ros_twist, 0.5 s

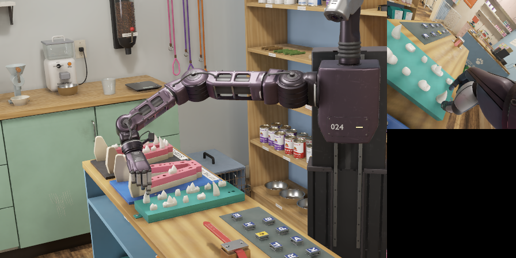R 263 -591 71, 0 1 -100, 77 64 0, 17, tips 13 19 105, 13 60 106, 5 37 63, -8 34 55, -18 33 50. Base. Camera 1787 19 712, -92 -27 -27, -27 96 -5

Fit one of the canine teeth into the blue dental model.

twist: {linear: {x: 0.000, y: 0.001, z: -0.048}, angular: {x: 0.00, y: 0.00, z: 0.00}}
gripper: {position: 0.017}
thumb: {thumb_x: 0.000, thumb_y: 0.000, thumb_z: 0.000}
index: {index_x: 0.000, index_y: 0.000, index_z: 0.000}
middle: {middle_x: 0.000, middle_y: 0.000, middle_z: 0.000}
ring: {ring_x: 0.000, ring_y: 0.000, ring_z: 0.000}
little: {little_x: 0.000, little_y: 0.000, little_z: 0.000}
cmd_vel: {linear: {x: 0.000, y: 0.000}, angular: {z: 0.000}}
